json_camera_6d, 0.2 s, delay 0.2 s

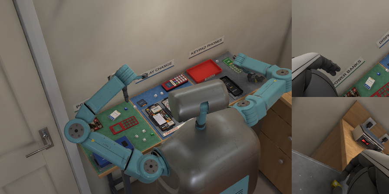R 616 -90 2131, 12 65 75, 98 -20 2, 6, tips 17 32 106, 18 62 108, 6 43 74. L -114 -24 1681, 4 67 74, 53 61 -58, 96, tips 15 12 123, 21 -106 124, 4 -106 125. Base. Camera 1551, -4 -67 -74
{"right": {"position": [0.616, -0.090, 2.131], "rotation": [-0.161, -0.731, 0.663, 0.980, -0.199, 0.018], "gripper": 0.006, "thumb": [0.017, 0.032, 0.106], "index": [0.018, 0.062, 0.108], "middle": [0.006, 0.043, 0.074]}, "left": {"position": [-0.114, -0.024, 1.681], "rotation": [0.844, -0.420, 0.332, 0.534, 0.614, -0.581], "gripper": 0.096, "thumb": [0.015, 0.012, 0.123], "index": [0.021, -0.106, 0.124], "middle": [0.004, -0.106, 0.125]}, "base": [0.000, 0.000, 0.000]}

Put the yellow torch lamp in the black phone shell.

{"right": {"position": [0.617, -0.089, 2.133], "rotation": [-0.162, -0.733, 0.661, 0.980, -0.199, 0.019], "gripper": 0.000, "thumb": [0.017, 0.037, 0.106], "index": [0.018, 0.057, 0.108], "middle": [0.006, 0.043, 0.074]}, "left": {"position": [-0.114, -0.024, 1.681], "rotation": [0.844, -0.420, 0.333, 0.534, 0.614, -0.581], "gripper": 0.096, "thumb": [0.015, 0.012, 0.123], "index": [0.021, -0.106, 0.124], "middle": [0.004, -0.106, 0.125]}, "base": [0.000, 0.000, 0.000]}
